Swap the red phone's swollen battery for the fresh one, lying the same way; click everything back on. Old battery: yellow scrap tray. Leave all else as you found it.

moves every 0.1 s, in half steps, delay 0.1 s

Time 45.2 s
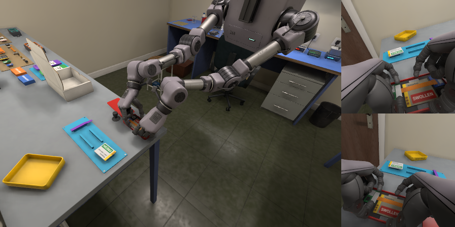C542 R470624374533591473429505430035t515512624i524581626m505543574r489540566l473538560e530566459 L480628362470593520553499585016t516475608i523432610m505456574r489460566l473462560e576588418

Rt500504500i500501500 Lt500499500
Rt499500500i500499500 Lt500501500i500501500
Rt501515498i499484497m500500498r500500499l500500499 Lt501492497i499509495m500500498r500500498l500500499
Rt502530493i497470492m500500497r500500497l500500497 Lt502483493i499517490m500500497r500500497l500500497
Rt504541487i497460485m500500497 Lt503476489i498522486m500500497
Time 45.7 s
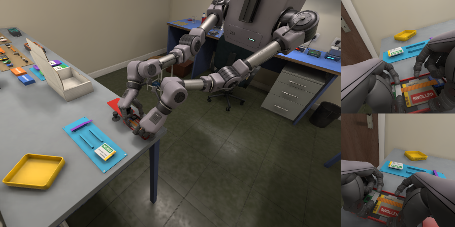C542 R470624374533591473429505430032t515514624i523579626m505543574r489540566l473538560e530566459 L480628362470593521553498585013t516474608i523435610m505456574r489460566l473462559e576588418

R501502502m500500497r500500497 Lm500500497r500500497
R501508502m500500497r500500497l500500498 Li498523486m500500497r500500497l500500498
R503514503m500500497l500500498 Lm500500497l500500498
R504520505m500500497r500500497l500500498 L500500500t503476488m500500497r500500497l500500498
